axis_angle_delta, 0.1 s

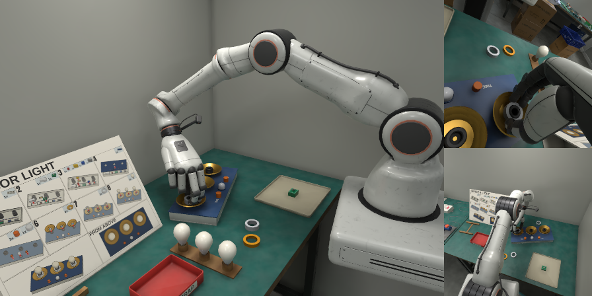R 627 -20 64, -1 0 -100, -80 60 0, 33, tips 21 38 177, 34 92 178, 9 93 178, -14 57 91, -30 56 82. Base. Camera 151 775 594, 39 -84 -37, -91 -41 -1

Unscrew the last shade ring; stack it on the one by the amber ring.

position: 0.0 -0.1 -0.2; rotation: 0.00 0.01 1.00 10.5; gripper: 1.7; thumb: 0.2 2.1 -0.5; index: -0.1 -0.9 -0.3; middle: -0.1 -0.8 -0.3; ring: 0.0 0.0 -0.4; little: 0.1 0.1 -0.4
base: 0.0 0.0 0.0
